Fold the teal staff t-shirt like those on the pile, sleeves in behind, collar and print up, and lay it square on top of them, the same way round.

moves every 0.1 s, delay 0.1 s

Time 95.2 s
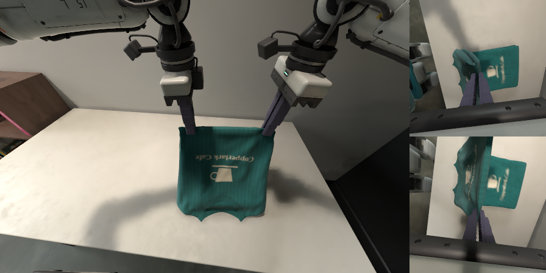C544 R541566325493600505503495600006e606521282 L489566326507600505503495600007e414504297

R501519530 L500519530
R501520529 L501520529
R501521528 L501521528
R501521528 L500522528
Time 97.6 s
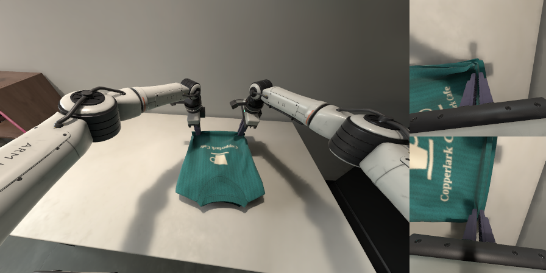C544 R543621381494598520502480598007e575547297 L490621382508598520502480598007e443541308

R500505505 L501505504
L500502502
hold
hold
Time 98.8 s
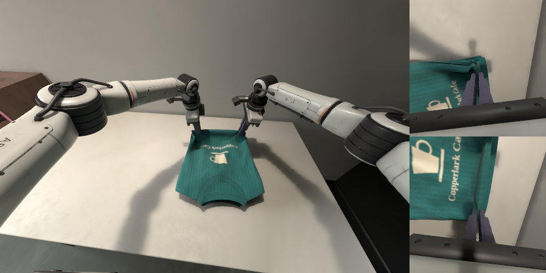C544 R542614376491598519503481598006e582544296 L490614378511598519502481598007e436536308

R499481483497499502500 L500481483497500498500
R499480482498500502500 L500479482498500498500
R498477481498500503500 L501478480498501498500
R498477478498499503500 L501477479498501497500
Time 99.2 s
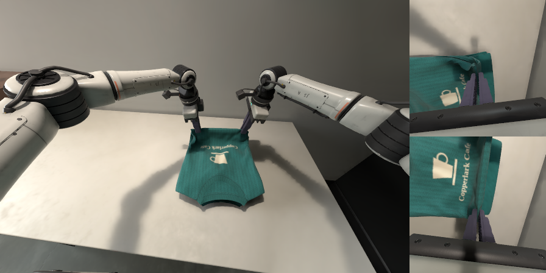C544 R542606369488598516503484599006e589541293 L491606370514598516502484599007e428530307

R499476477498499503500 L501476477498500497500
R498475476498500503500 L501475475497500497500e484482494
R498475474498500503500 L501475474e486483494
R498475473498499503500 L501475474498501498500e484487493
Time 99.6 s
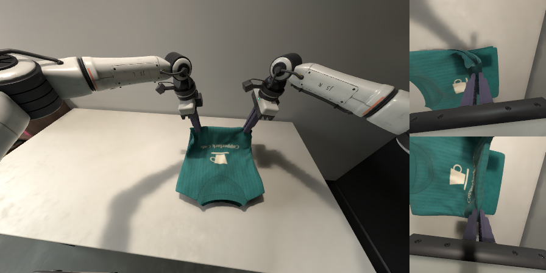C544 R541595359483598514503486599006e597537289 L491595360518597513502486599007e420523305

R498475473497499503500 L501475473497501497500e483488492
R497475473497500503500 L501476472497500497500
R497476473498500503500 L501477472497500497500
R498478472498499503500 L501477472498501497500
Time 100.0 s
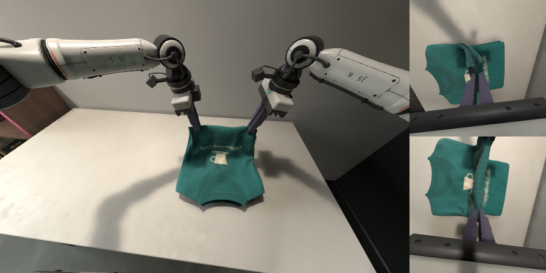C544 R540584347479597511503489599006e604533285 L492584348522597510502489599007e413517301

R498480472498499503500 L501479473498501497500
R498480473499500503500e513492488 L500480473499500497500
R498481473499500503500e512491488 L500481473499500497500
R498481473499499503500 L501481473499500497500
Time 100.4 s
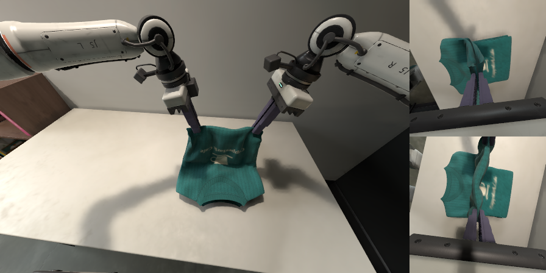C544 R540575335475596510503490599006e610530279 L492575336526596509502490600007e406514298

R498482473499499503500 L501482473499501498500
R498482474499500503500 L500482474499501498500
R498483474499500503500 L500483474499500497500
R498484475499499503500 L500484475499500497500
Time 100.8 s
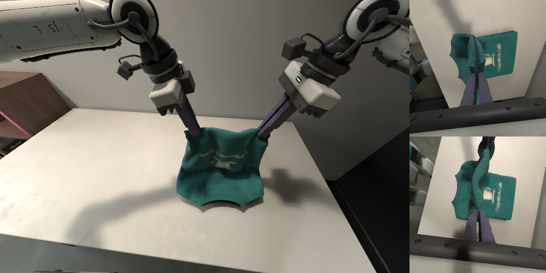C544 R539566323471595510503491600006e615528274 L492566324530595508502491600007e401510294

R498485476499499503500 L501486475499501497500e492492491
R498486476 L501486476
R498487476499500502500 L500487477499500498500
R498488478499500503500 L500488477499500497500
